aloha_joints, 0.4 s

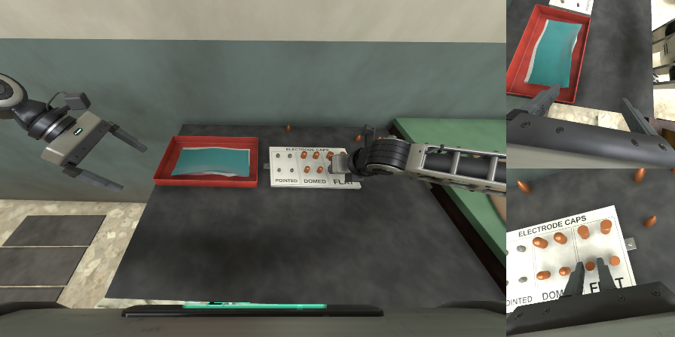R joints 68 67 -94 121 39 -61 71, 445 -267 31, 51 -1 -86, -3 -100 0, 24. L joints 91 83 -97 107 122 -73 -76, 369 295 145, -3 -57 -82, -100 6 0, 109. Torso joints 393. Base. Head 0 52. Camera 115 0 459, 61 0 -79, 0 -100 0
[1.583, 1.446, -1.685, 1.874, 2.131, -1.280, -1.322, 0.99, 1.193, 1.163, -1.644, 2.118, 0.686, -1.065, 1.242, 0.22, 0.393, 0.000, 0.000, 0.000, -0.001, 0.909]

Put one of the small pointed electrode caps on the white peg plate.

[1.582, 1.446, -1.685, 1.873, 2.130, -1.279, -1.323, 0.99, 1.287, 1.193, -1.647, 2.167, 0.770, -1.110, 1.213, 0.22, 0.394, 0.000, 0.000, 0.000, -0.002, 0.907]
